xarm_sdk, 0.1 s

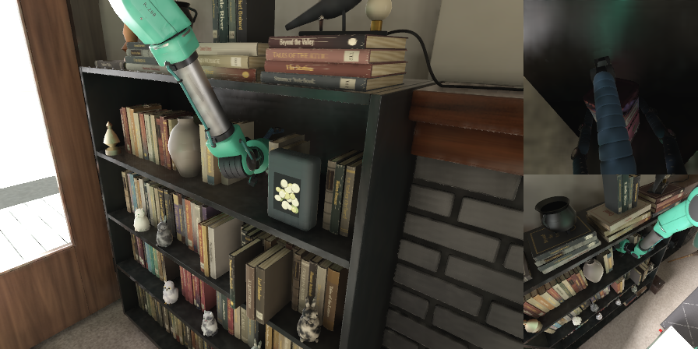R 1026 -51 397, 96 26 -13, 29 -82 49, 108. Camera 162 -711 715, 71 61 -36, 65 -76 1
arm.set_servo_cartesian([1025.7, -51.1, 397.0, 104.8, -59.4, 92.4])
arm.set_gripper_position(715)

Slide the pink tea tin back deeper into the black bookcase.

arm.set_servo_cartesian([1025.9, -51.1, 396.6, 105.0, -59.3, 92.2])
arm.set_gripper_position(815)
